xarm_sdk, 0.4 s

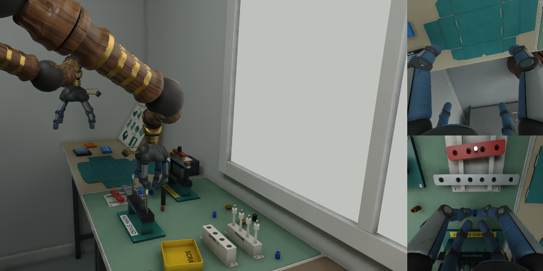R 772 -51 45, -1 0 -100, 98 19 -1, 26, tips 0 -23 178, 23 0 178, 0 23 179, -23 0 179. L 823 448 240, 0 0 -100, 0 -100 0, 195, tips 0 110 179, 110 0 179, 0 -110 179, -110 0 179. Camera -232 -817 520, 87 46 -20, 47 -88 4
right.set_servo_cartesian([772.2, -51.4, 44.6, -179.6, -0.1, 101.0])
right.set_gripper_position(115)
right.move_thumb(0.0, -22.9, 178.4)
right.move_index(22.5, -0.4, 178.4)
right.move_middle(-0.2, 23.1, 179.1)
right.move_ring(-23.1, 0.1, 178.9)
left.set_servo_cartesian([823.4, 447.8, 239.5, -180.0, 0.1, 0.0])
left.set_gripper_position(850)
left.move_thumb(0.0, 109.7, 178.9)
left.move_index(109.8, 0.0, 178.8)
left.move_middle(0.0, -109.8, 178.8)
left.move_ring(-109.8, 0.0, 178.8)

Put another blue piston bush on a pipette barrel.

right.set_servo_cartesian([772.8, -53.1, 43.6, -180.1, -0.1, 101.1])
right.move_thumb(0.0, -23.0, 178.4)
right.move_index(22.9, -0.3, 178.6)
right.move_middle(-0.2, 23.4, 179.3)
right.move_ring(-23.0, 0.0, 178.9)
left.set_servo_cartesian([823.2, 447.6, 239.6, -179.9, 0.1, 0.0])
